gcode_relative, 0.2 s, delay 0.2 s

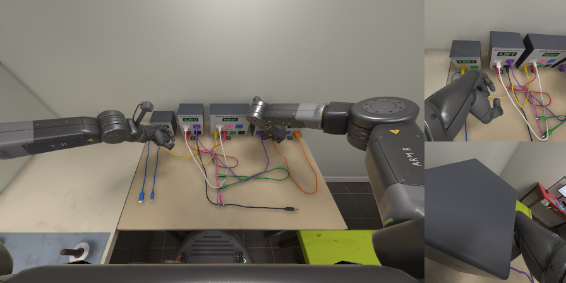R 537 -281 826, 9 -6 -99, 0 -100 6, 0, tips 15 38 106, 19 52 109, 7 45 62, -11 43 56, -22 41 51. L 438 147 913, -16 -65 -74, -93 -16 34, 9, tips 18 -30 107, 18 -64 108, 7 -44 75, -10 -40 66, -21 -39 59. Base. Head 0 50. Camera 82 1 1384, 62 0 -79, 0 -100 0

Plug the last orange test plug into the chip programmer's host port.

T1 G91 G1 X0.1 Y0.4 Z-0.1 A0.1 B-0.1 C0.0 S0.0
T2 G91 G1 X-0.6 Y0.2 Z0.2 A0.0 B-0.1 C0.0 S9.0
